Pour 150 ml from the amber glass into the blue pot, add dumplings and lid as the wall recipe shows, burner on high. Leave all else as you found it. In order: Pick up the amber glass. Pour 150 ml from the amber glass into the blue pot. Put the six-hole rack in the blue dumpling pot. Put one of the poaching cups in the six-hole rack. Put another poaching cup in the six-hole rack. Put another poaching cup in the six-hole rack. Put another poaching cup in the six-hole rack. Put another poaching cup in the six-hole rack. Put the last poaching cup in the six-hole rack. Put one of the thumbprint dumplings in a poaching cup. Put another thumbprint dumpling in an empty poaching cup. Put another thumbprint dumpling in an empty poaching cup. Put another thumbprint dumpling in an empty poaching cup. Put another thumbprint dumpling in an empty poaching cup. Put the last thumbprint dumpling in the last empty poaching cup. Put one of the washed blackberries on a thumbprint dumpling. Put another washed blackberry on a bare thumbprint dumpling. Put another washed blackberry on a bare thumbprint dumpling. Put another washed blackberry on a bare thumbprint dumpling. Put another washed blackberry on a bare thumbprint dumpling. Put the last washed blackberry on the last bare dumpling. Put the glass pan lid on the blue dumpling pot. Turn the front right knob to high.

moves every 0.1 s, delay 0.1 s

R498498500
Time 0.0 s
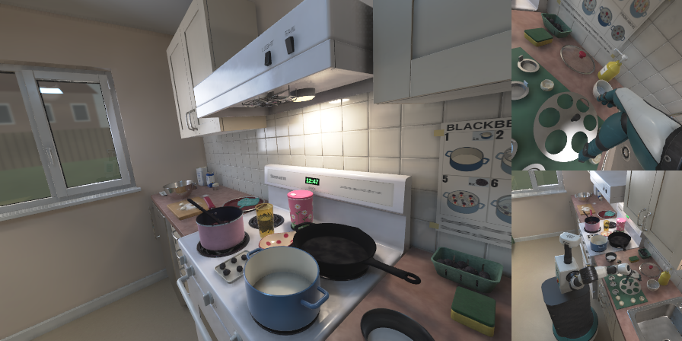C510 R625578244500600500572500569096t515488623i521606624m504606625r487607622l472604602e566499163 E546504

E490507
E466526
E433551
E402574
E383589
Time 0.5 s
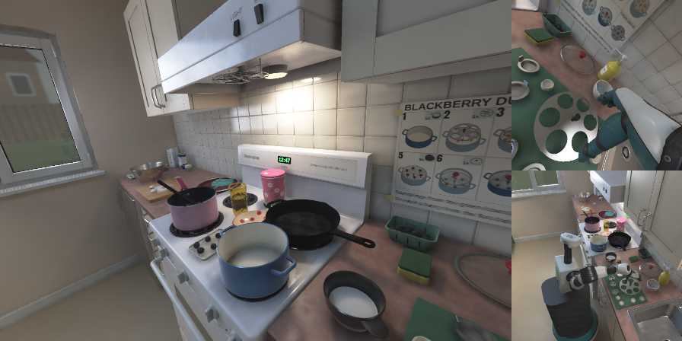C516 R622575259500600500563500578096t515488623i521606624m504606625r487607622l472604602e573496172 E539510

E380591
E395580
E424558
hold
hold
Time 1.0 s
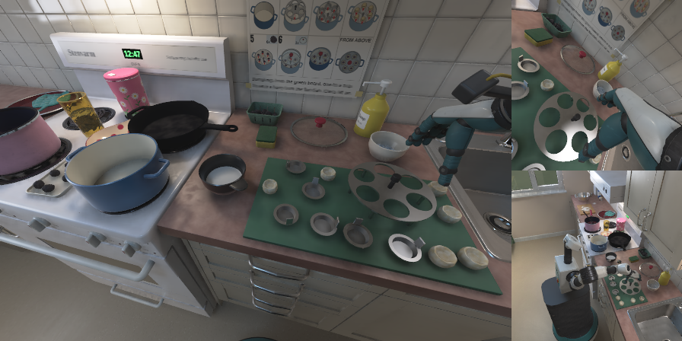C545 R581563326500600500507500600096t515488623i521606624m504606625r487607622l472604602e590484227 E504536

hold
hold
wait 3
R499497499
R499493499e502497499
R499487499e501491499
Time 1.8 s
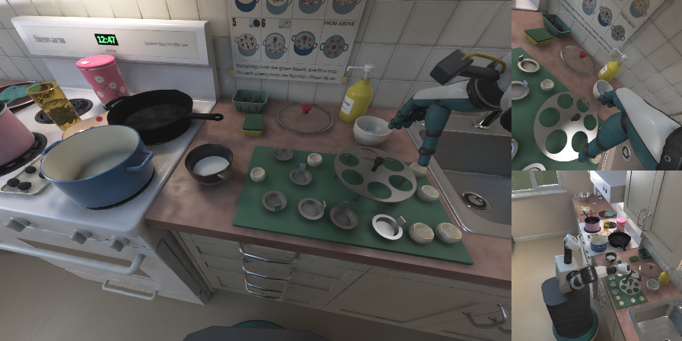C547 R577563330500600500504500600096t515488623i521606624m504606625r487607622l472604602e590483231 E502538

R498481499501500500500e500484499
R498477498e498479499
R499473498e496476499
R499471498e498475497
R499470497501500500500e501477495
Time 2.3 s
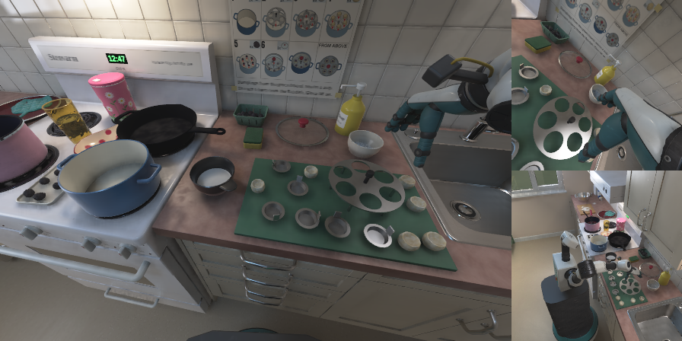C544 R577562334499600501504499600096t515488623i521606624m504606625r487607622l472604602e588484234 E502538

R499467496502500499500e503478491
R499466495502500499500e504478490
R498464495502500500500e503477489
R498466495502500500500e504478490
R498467496502500500500e504478490
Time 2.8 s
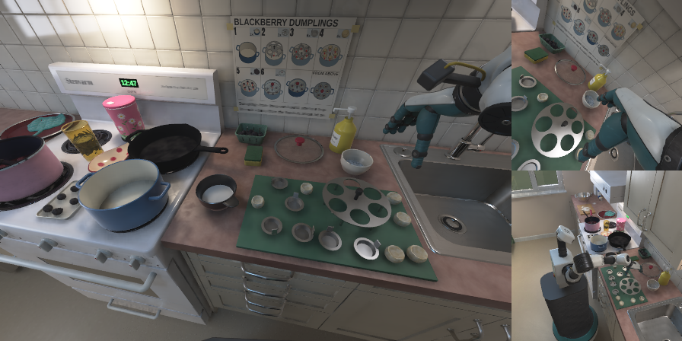C542 R578559337500600505504495600096t515488623i521606624m504606625r487607622l472604602e587485236 E502538

R498468496e504479491
R498468496501500500500e504478492
R498469497501500500500e504478493
R498468497501500500500e504478493
R499470497501500500500e504478494
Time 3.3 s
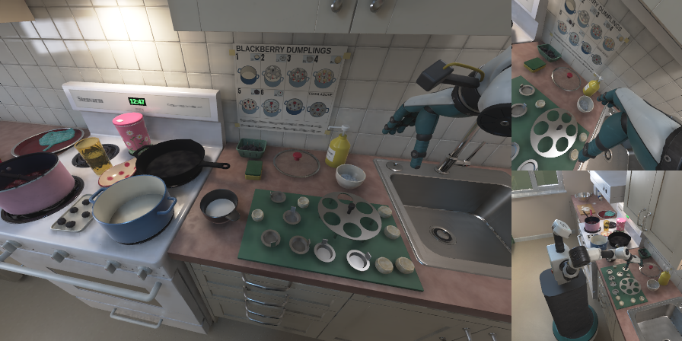C540 R578557339500600508504492600096t515488623i521606624m504606625r487607622l472604602e587485235 E502538

R499470497e504479494
R498471498501500499500e504479495
R498472499e504479496
R498472499e504479496
R498473499500500500500e504479497
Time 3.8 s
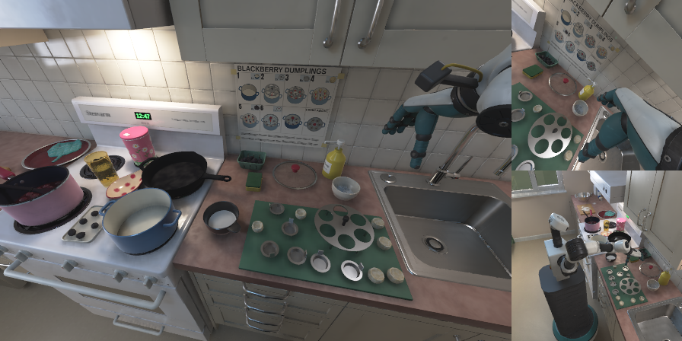C539 R578555340500600510504490599096t515488623i521606624m504606625r487607622l472604602e587484235 E502538

R498477499e507481499
R498484500e510487501
R499490500e509493500
Re506500499
hold
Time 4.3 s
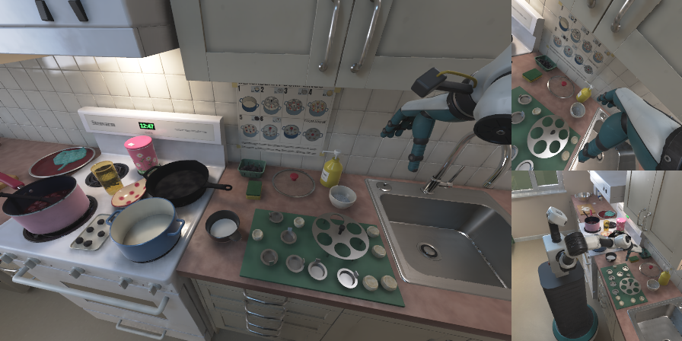C538 R578557341500600510504490599096t515488623i521606624m504606625r487607622l472604602e589485236 E502538

hold
hold
hold
R499498500
R502501499500499502500
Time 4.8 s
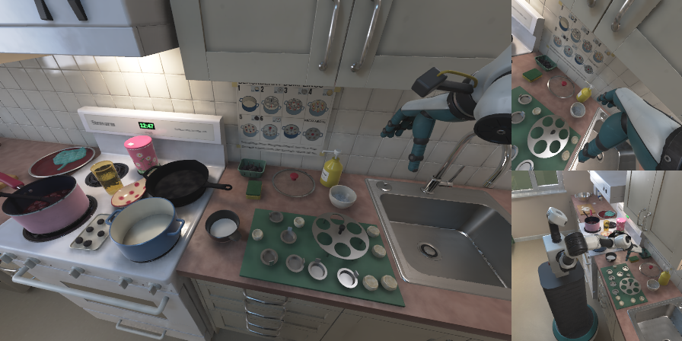C538 R578557341500600510504490599096t515488623i521606624m504606625r487607622l472604602e589485236 E502538

R505505499500499504500
R508509498501498506500
R510511498501498508500
R510513498501498509500
R508513499501498508500
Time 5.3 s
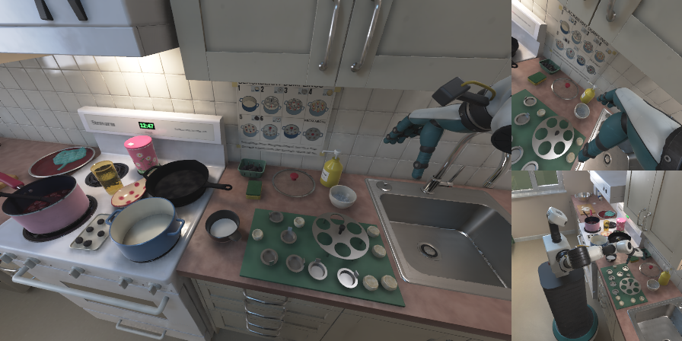C538 R582561340490599511502490599096t515488623i521606624m504606625r487607622l472604602e601495234 E502538

R506514500501497508500
R505514501502498507500
R504514502502498508500
R503515502503498508500
R503515504503498508500
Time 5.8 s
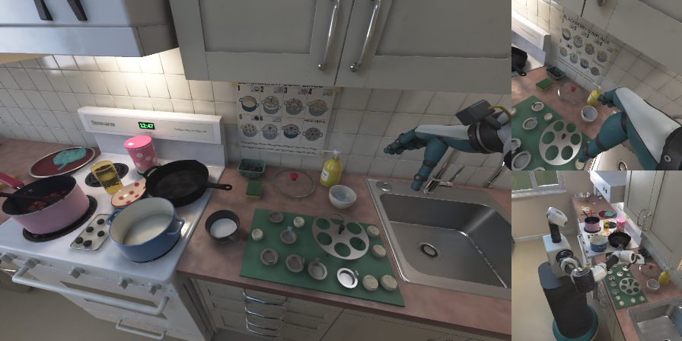C538 R585569341475596513500487599096t515488623i521606624m504606625r487607622l472604602e618518232 E502538

R502515505503499508500
R500515506503499507500
R498515507503499508500
R497515509503499508500
R497515510503499508500
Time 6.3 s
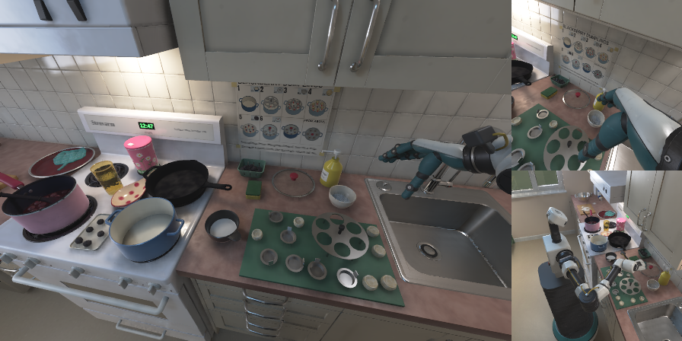C538 R585578343461590517500481598096t515488623i521606624m504606625r487607622l472604602e626550234 E502538

R496516511503500508500
R495515512503500508500
R494515514503500508500
R493515516503501508500
R491515517502501508500
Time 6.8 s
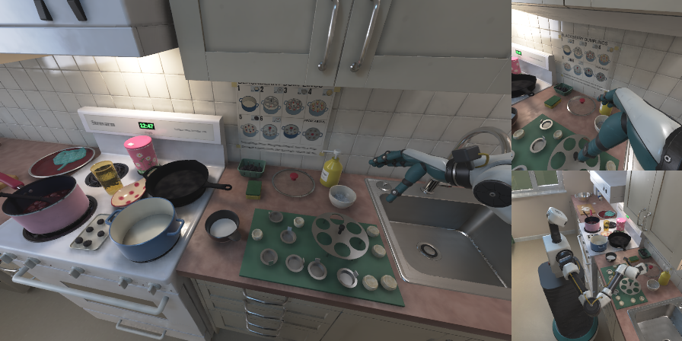C538 R583586350448582522503476597096t515488623i521606624m504606625r487607622l472604602e624575239 E502538

R489514517502501508500
R487514519502502508500
R486514521501502508500
R484514523501502509500
R483513524500502509500
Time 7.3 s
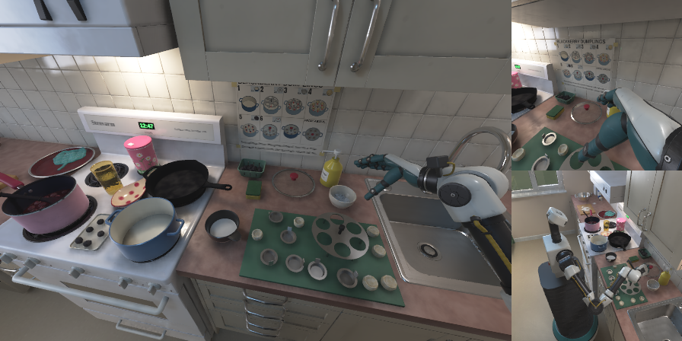C538 R577594360436573526509474596096t515488623i521606624m504606625r487607622l472604602e611599250 E502538

R481513527499503509500
R479512529498503509500
R477511531497503509500
R476510533496503508500
R475508535495504507500
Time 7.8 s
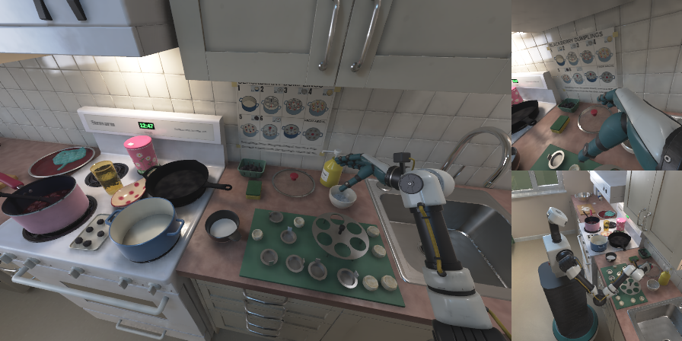C538 R568600373427563526516478596096t515488623i521606624m504606625r487607622l472604602e591613265 E502538

R476506535493505506500
R479504535492505506500
R481502534491505505500
R487500528492505503500
R492498521494505501500
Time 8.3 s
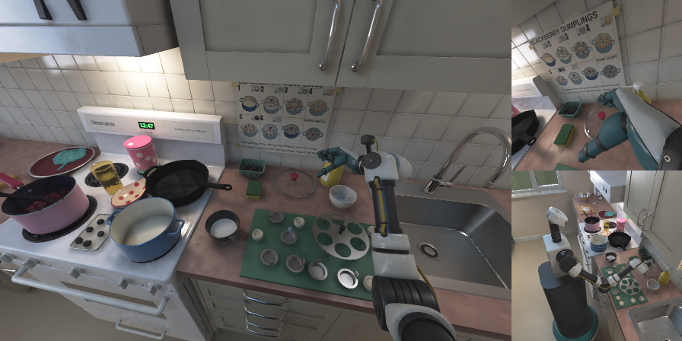C538 R556604393421557524526496596096t515488623i521606624m504606625r487607622l472604602e571611284 E502538

R497498510497503500500
R499498502
R499499499500501500500
R499498499
hold
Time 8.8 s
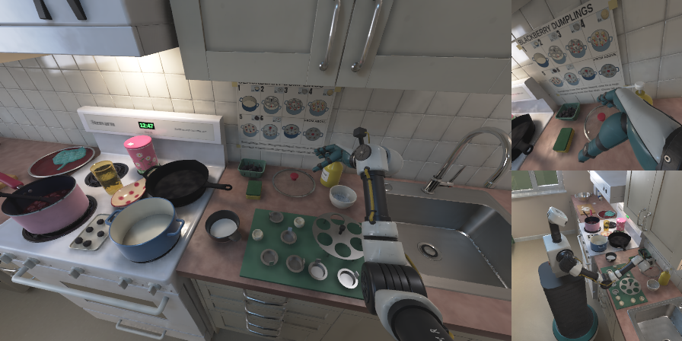C538 R555604398422557524530500595096t515488623i521606624m504606625r487607622l472604602e566608289 E502538

B500501500
B500504500
B500509499
B500515498
B499520498
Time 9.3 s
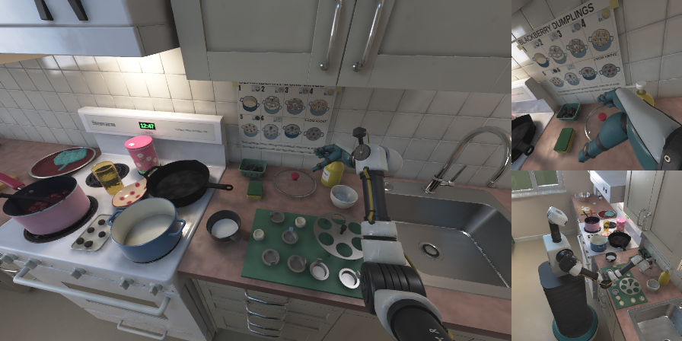C538 R555604398422557525530500595096t515488623i521606624m504606625r487607622l472604602e565608289 E502538

B499524498
B499529497
B499534496
B499538496
B499541496
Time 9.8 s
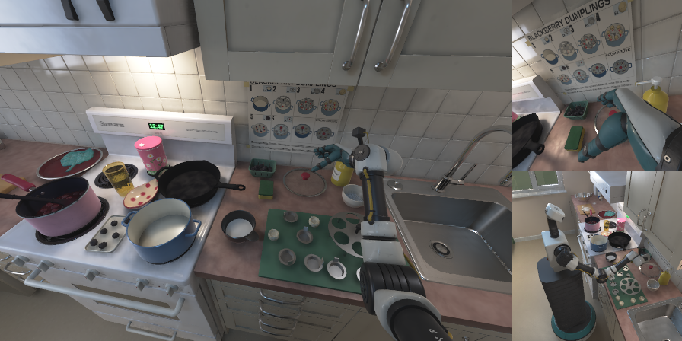C538 R555604398422557525530500595096t515488623i521606624m504606625r487607622l472604602e567608290 E502538

B499546496
B499550495
B499553494
B499555494
B499560494
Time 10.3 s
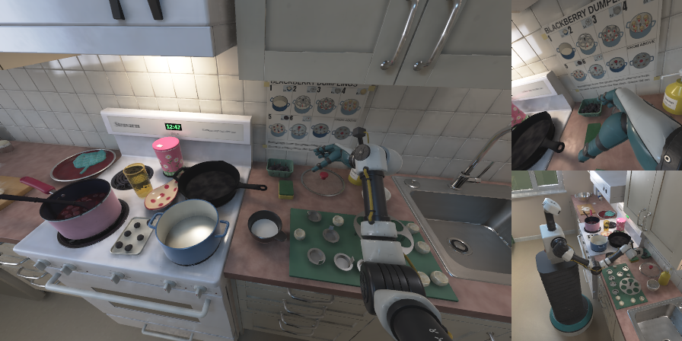C538 R555604398422557525530500595096t515488623i521606624m504606625r487607622l472604602e569608290 E502538

B499562494
B499564494
B498566494
B498567493
B499569493
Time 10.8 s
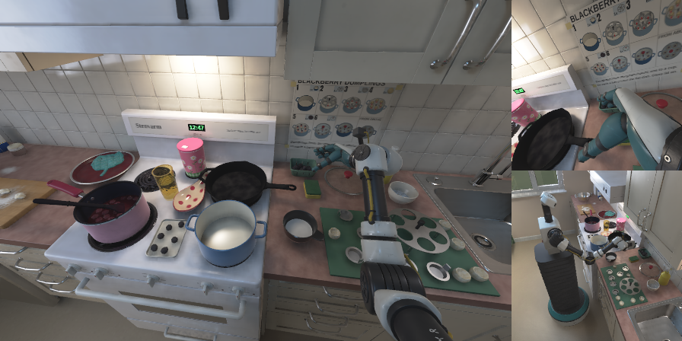C538 R555604398422557525530500595096t515488623i521606624m504606625r487607622l472604602e569608289 E502538

B499569493
B498569493
B498571493
B498571493
B499569493
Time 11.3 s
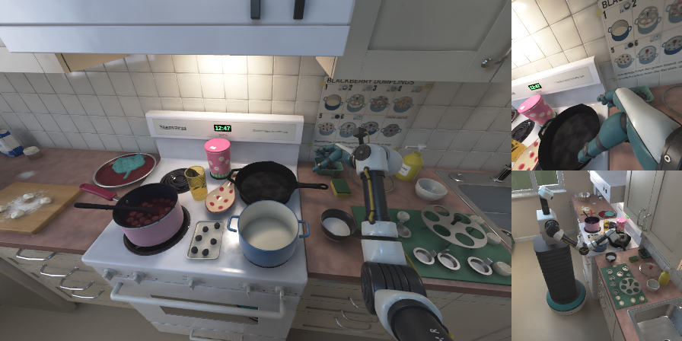C538 R555604398422557525530500595096t515488623i521606624m504606625r487607622l472604602e570608290 E502538

B499568493
B499568493
B498566494
B498564494
B499562494
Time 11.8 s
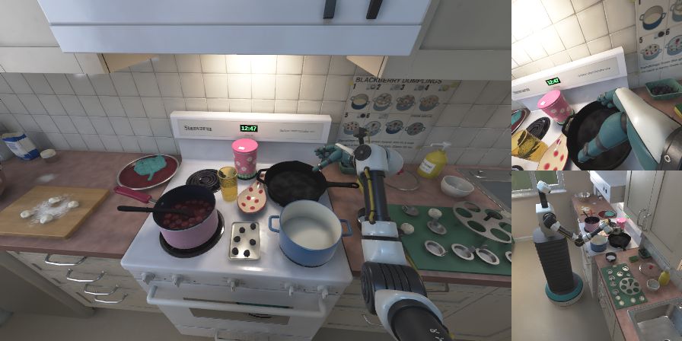C538 R556604398422557525530500595096t515488623i521606624m504606625r487607622l472604602e570608289 E502538

B499558494
B499555494
B499553495
B499550495
B499546495
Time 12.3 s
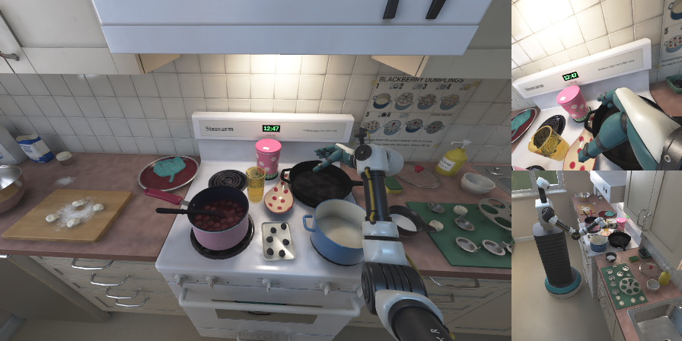C538 R556604398422557525530500595096t515488623i521606624m504606625r487607622l472604602e567608289 E502538

R498498498 B499542496
B499537496
B499533497
B499529497
B499524497
